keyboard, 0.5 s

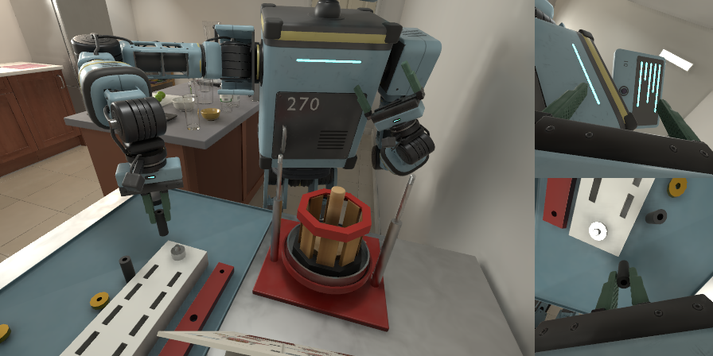R -216 354 440, 0 100 0, -94 0 -34, 18. L 281 103 677, -59 -79 14, 63 -56 -54, 110. Base. Camera 1337, 2 50 87, 100 -3 0

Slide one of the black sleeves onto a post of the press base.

R> d68 r87 s18 e2 x8
